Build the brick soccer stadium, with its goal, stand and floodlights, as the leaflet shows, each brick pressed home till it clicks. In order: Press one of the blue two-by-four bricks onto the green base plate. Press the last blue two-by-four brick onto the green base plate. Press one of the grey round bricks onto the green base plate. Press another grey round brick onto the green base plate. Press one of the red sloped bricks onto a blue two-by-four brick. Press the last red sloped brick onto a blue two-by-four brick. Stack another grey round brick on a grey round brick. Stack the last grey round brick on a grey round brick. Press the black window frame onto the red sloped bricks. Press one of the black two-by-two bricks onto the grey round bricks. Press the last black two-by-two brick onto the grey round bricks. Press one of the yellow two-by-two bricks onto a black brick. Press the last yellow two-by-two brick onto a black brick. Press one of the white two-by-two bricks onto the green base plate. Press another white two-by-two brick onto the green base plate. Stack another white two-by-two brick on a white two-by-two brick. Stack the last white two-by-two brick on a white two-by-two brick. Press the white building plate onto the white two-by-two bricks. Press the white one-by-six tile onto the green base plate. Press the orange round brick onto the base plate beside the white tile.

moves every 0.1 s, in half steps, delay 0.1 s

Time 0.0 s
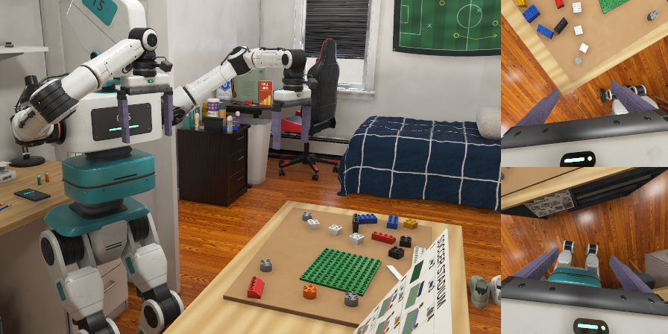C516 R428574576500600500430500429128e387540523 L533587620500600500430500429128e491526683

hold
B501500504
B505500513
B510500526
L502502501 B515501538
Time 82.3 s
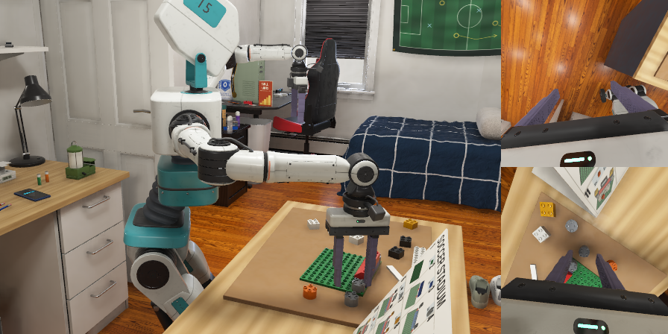C516 R559636489500600500400500494058e483567492 L548587736500600500510500401128e474525743

R499510502
R500504500
hold
hold
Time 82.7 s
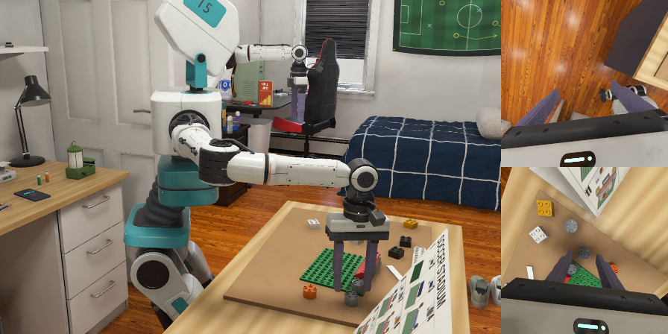C516 R558639489500600500400500493058e484567492 L548587736500600500510500401128e474525743

hold
R502512501500496500500
R502524501501492498490
R500528500
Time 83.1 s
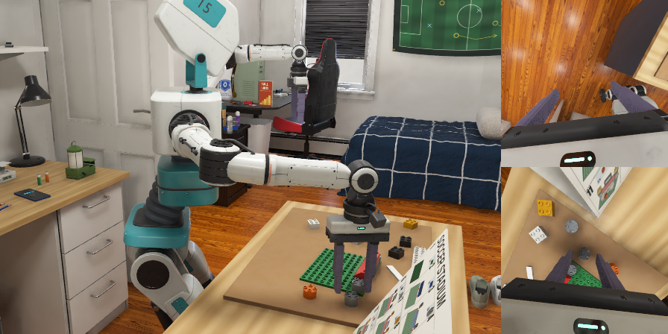C516 R559641489500600500400500491058e484567492 L548587736500600500510500401128e474525743

R498526499500498500500
R500520500
R500514500
R500508500
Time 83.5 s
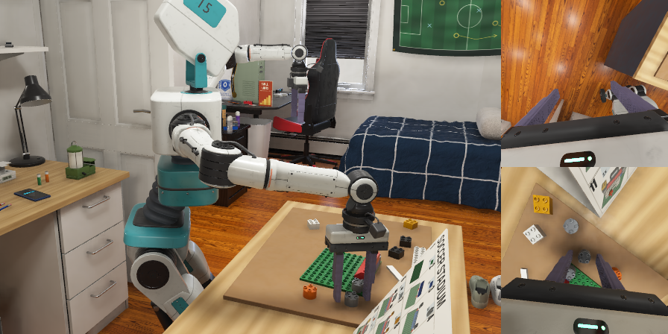C516 R559646489500600500401500489058e484568492 L548587736500600500510500401128e474525743

hold
hold
R500498500500500500460
R500498500500500500460
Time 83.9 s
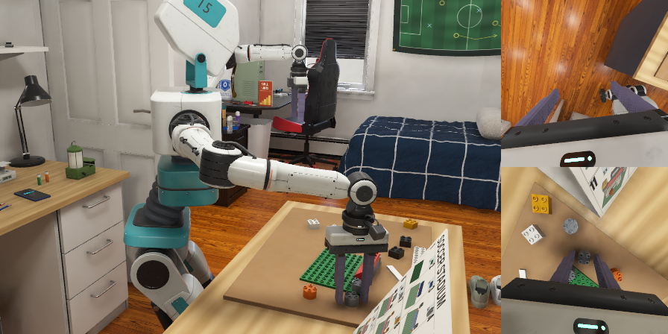C516 R559646489500600500401500489037e484568492 L548587736500600500510500401128e474525743

R500500500500500500469
hold
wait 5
R500488500
R501474503500504500500
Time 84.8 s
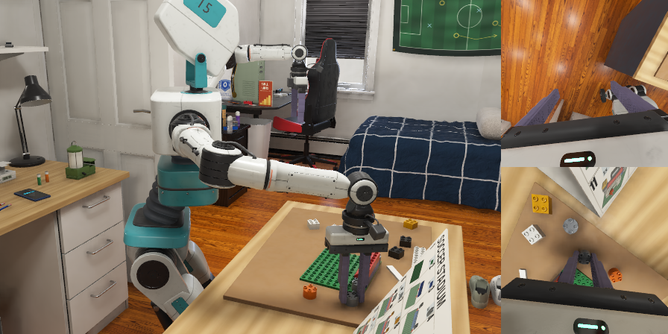C516 R559646489500600500401500489030e484568492 L548587736500600500510500401128e474525743

R506462513500522500500
R514454526500542500500e511486506
R519452537500552500500e521484507
R521458542499554502500e522486510
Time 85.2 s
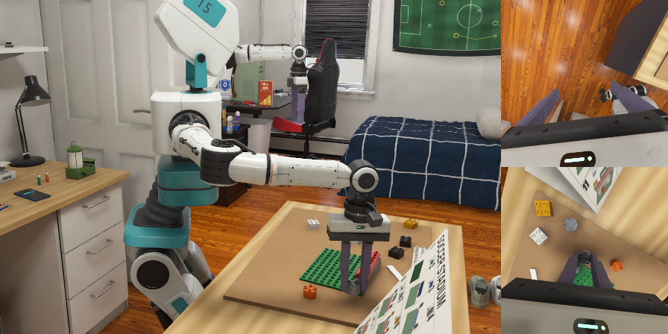C516 R560639492500600500400500506030e485567492 L548587736500600500510500401128e474525744

R521468542500552500500e522488510
R522480540500546500500
R513498524500528500500
R504514508
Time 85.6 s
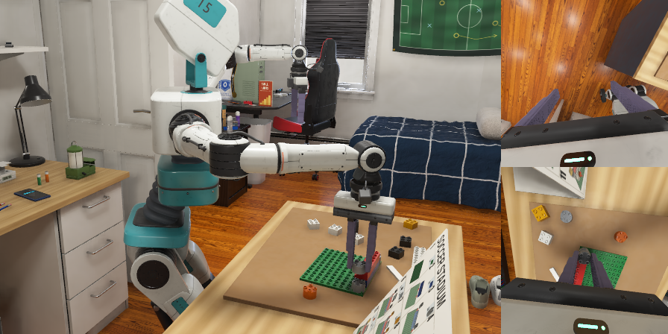C516 R565631501500600500410500543030e490564494 L548587736500600500510500401128e474525744

R500518500
R500510500
R500504500
hold
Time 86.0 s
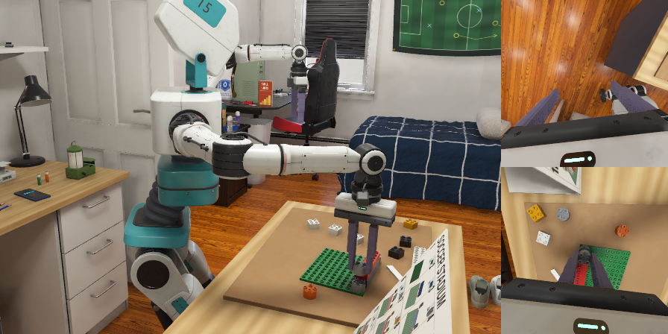C516 R565634502500600500411500546030e491564495 L548587736500600500510500401128e474525744

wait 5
R499502497
R499506497
R499512497
R501514498
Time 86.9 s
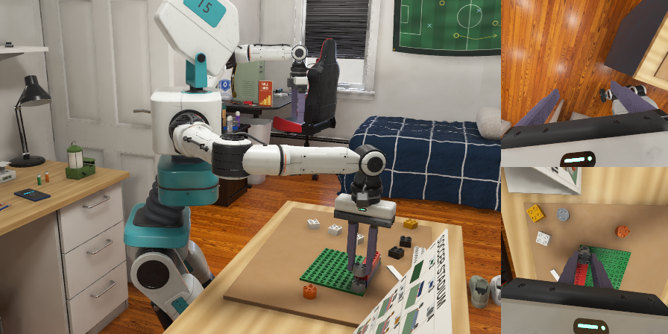C516 R565635501500600500411500546030e490564494 L548587736500600500510500401128e474525744

R502512501
R501510503
R501510503
R500508500
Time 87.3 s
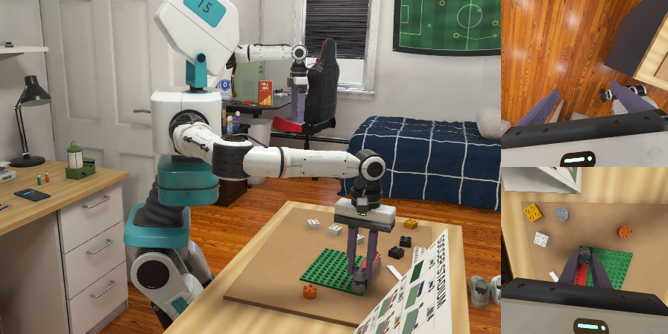C516 R565637501500600500411500546030e491565495 L548587736500600500510500401128e474525744

R500506500
R500506500
R500508500
R500508500
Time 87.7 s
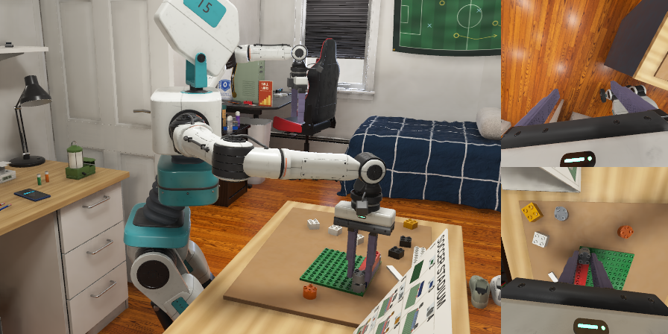C516 R565639502500600500411500546030e491565495 L548587736500600500510500401128e474525744

R500510500
R500514500
R500516500
R500518500
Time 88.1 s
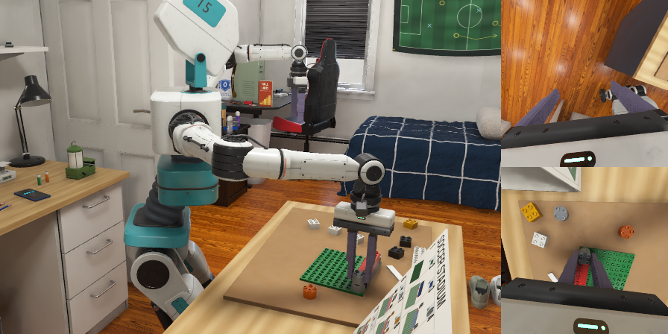C516 R565639502500600500411501546030e491566495 L548587736500600500510500401128e474525744

R500518500
R500522500
hold
hold
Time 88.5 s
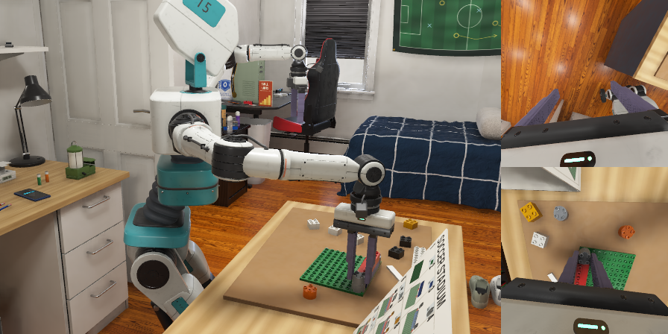C516 R565640502500600500411500546030e491566495 L548587736500600500510500401128e474525744

hold
R500512500
R500502500500500500512
R500500500
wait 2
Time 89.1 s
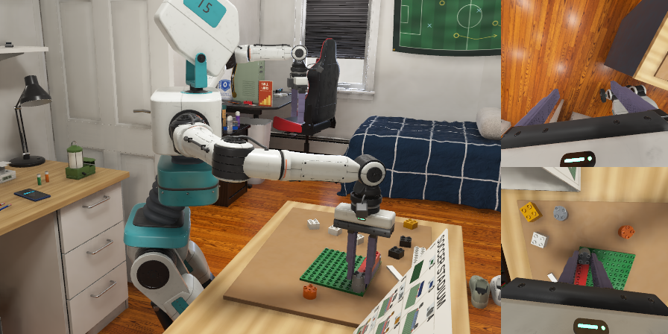C516 R565640502500600500411500546030e491566495 L548587736500600500510500401128e474525744

hold
hold
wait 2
R500484500
R499468496500502500511
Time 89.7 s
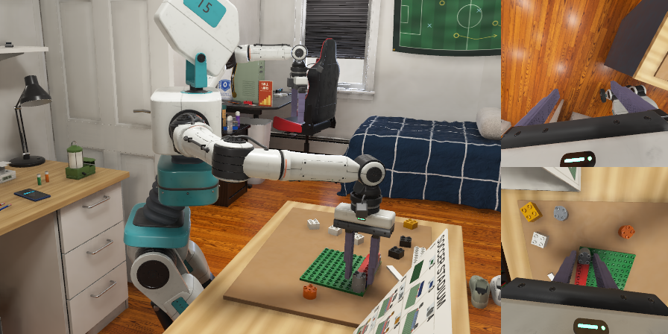C516 R565640502500600500411500546042e491566495 L548587736500600500510500401128e474525744

R504460478499504502500
R508466454494506504516
R512482432492506505500
R515496418489508507500
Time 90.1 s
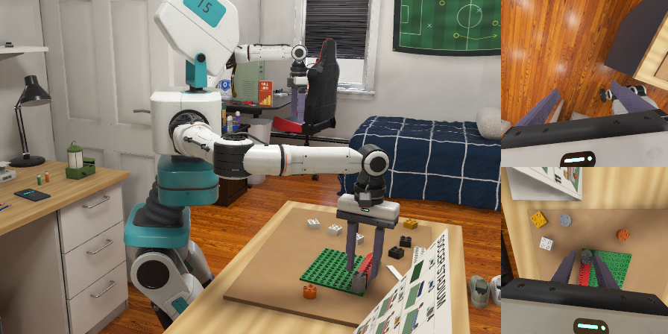C516 R566633496499600498413500549057e492564495 L548587736500600500510500401128e474525744

R515506418487508506500
R514510426487508506500
R509516439490506505500
R507520456495504502500
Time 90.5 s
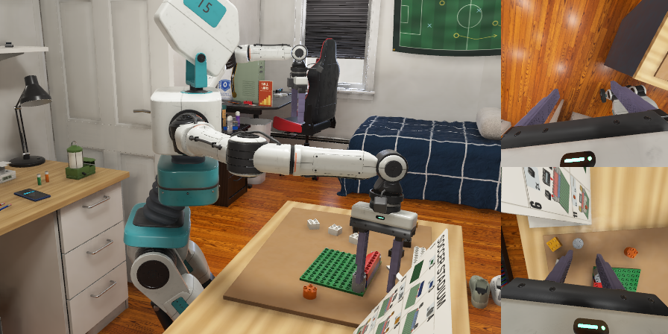C516 R569633479494599491416499554058e500564499 L548587736500600500510500401128e474525744

R505524474
R503522491
R501516498498500499500
R500510500
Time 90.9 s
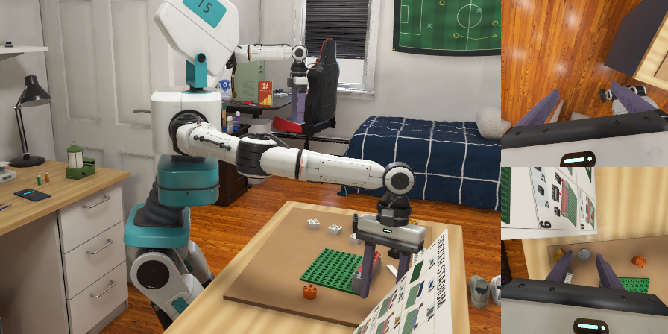C516 R570638473492599489417499555058e504566502 L548587736500600500510500401128e473525744

hold
R500502500
hold
hold
R499512502
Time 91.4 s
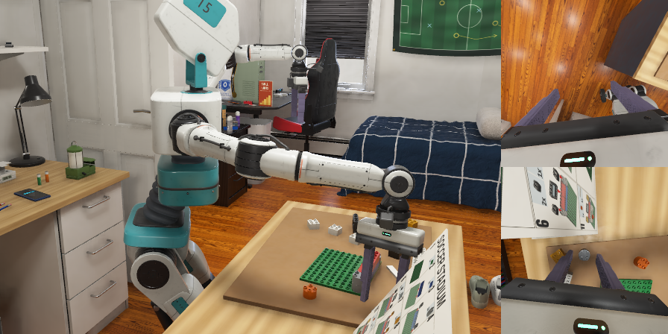C516 R570639473492599489417500555058e503566502 L548587736500600500510500401128e474525744

R501522503500498500490
R500528500
R502526501
R500522500
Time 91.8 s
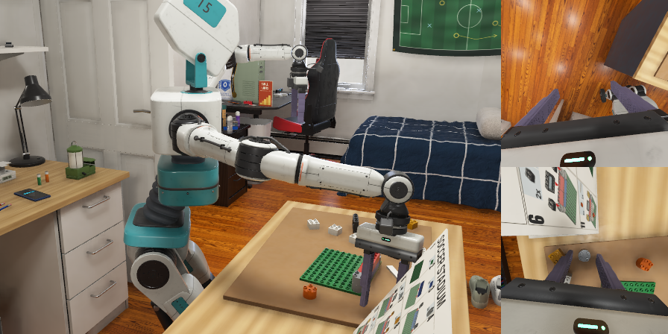C516 R570643473492599488416500555058e504568502 L548587736500600500510500401128e474525744

R500514500
R500506500
hold
R500500500500500500460
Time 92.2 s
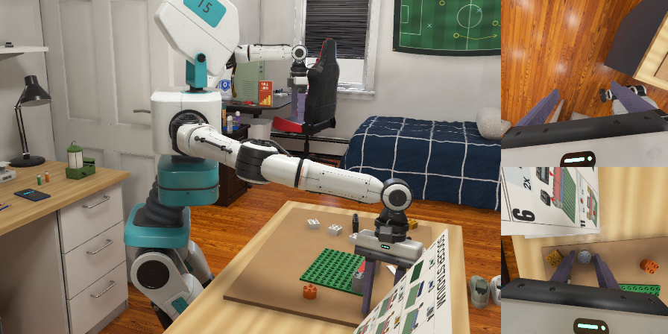C516 R570646474492599488416500555048e504569502 L548587736500600500510500401128e474525744

R500500500500500500460
R500500500500500500469
hold
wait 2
R500488500
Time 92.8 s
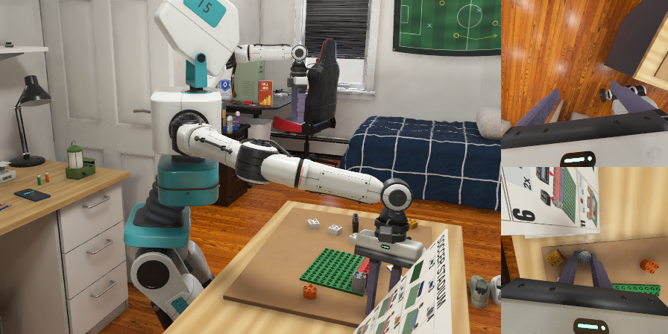C516 R570646474493599488416500555030e504569502 L548587736500600500510500401128e474525744

R501474503
R504456518
R507444539500498500500e497474497
R514450567499496502500e501474503
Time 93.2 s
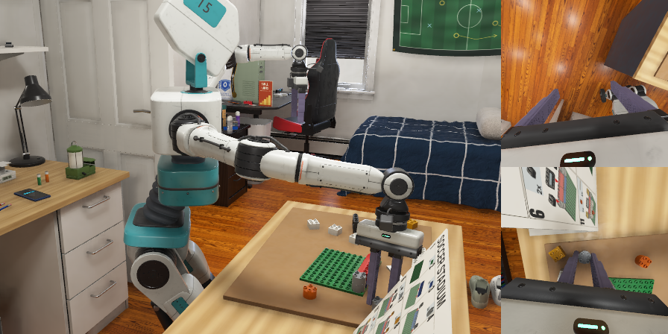C516 R571639476493599488416500555030e503567502 L548587736500600500510500401128e474525744

R518464592499496502500e508480507
R522478604500496500500
R521482606502496501500
R523484606502496501500
